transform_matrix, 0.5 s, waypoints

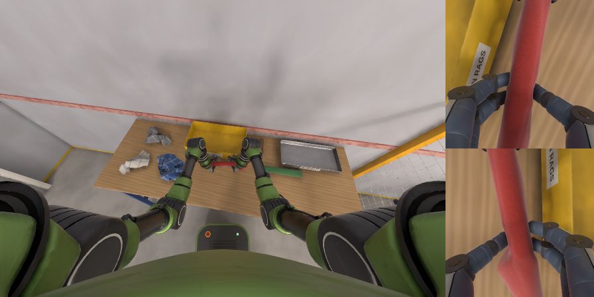R 526 -69 88, 29 33 -90, 96 -10 27, 19, tips 0 -19 144, 12 18 147, -12 15 147. L 526 57 88, 29 -33 -90, -96 -9 -27, 16, tips 0 19 143, 12 -16 147, -12 -13 146. Base. Head 0 58. Camera 104 0 956, 53 0 -85, 0 -100 0
right matrix: 0.004 0.958 0.287 0.526 0.939 -0.102 0.329 -0.069 0.345 0.268 -0.900 0.088; gripper: 0.019; thumb: 0.000 -0.019 0.144; index: 0.012 0.018 0.147; middle: -0.012 0.015 0.147
left matrix: -0.007 -0.958 0.286 0.526 -0.940 -0.091 -0.329 0.057 0.341 -0.271 -0.900 0.088; gripper: 0.016; thumb: 0.000 0.019 0.143; index: 0.012 -0.016 0.147; middle: -0.012 -0.013 0.146
base: 0.000 0.000 0.000
head: -0.001 1.014

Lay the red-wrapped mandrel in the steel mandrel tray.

right matrix: 0.007 0.962 0.272 0.525 0.940 -0.099 0.327 -0.068 0.342 0.254 -0.905 0.088; gripper: 0.004; thumb: 0.000 0.009 0.130; index: 0.012 -0.009 0.135; middle: -0.012 -0.009 0.136
left matrix: 0.000 -0.962 0.274 0.526 -0.940 -0.094 -0.329 0.057 0.342 -0.257 -0.904 0.089; gripper: 0.001; thumb: 0.000 -0.008 0.130; index: 0.012 0.010 0.134; middle: -0.012 0.009 0.136
base: 0.000 -0.005 -0.003
head: -0.010 1.011
